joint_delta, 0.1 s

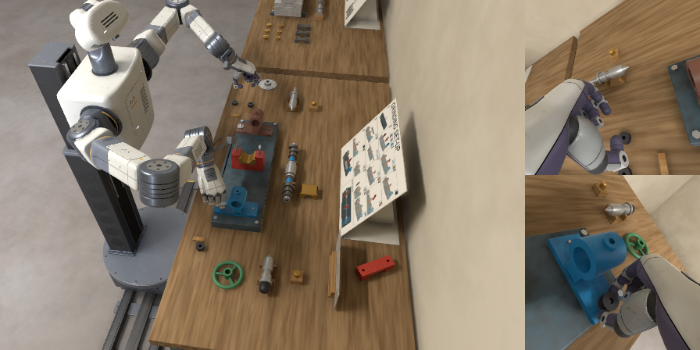R joints 105 36 -118 130 -110 100 -27, 424 -198 66, 0 0 -100, 51 -86 0, 15, tips 16 27 125, 15 69 125, 7 45 70, -10 42 62, -22 41 56. L joints 120 85 -119 138 57 -78 77, 430 343 131, 0 -1 -100, -94 -34 0, 19, tips 17 -23 107, 17 -71 108, 6 -43 75, -10 -40 66, -21 -39 59. Torso joints 639. Base. Camera 689 -1043 1145, -9 67 -74, 99 14 0

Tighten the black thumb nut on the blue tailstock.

R500500500500500500500501t489500499i509500499m500500500r500500499l500500500 L500500500500500500500501t500500500i500500500m500500499r500500500l500500500 B500500500
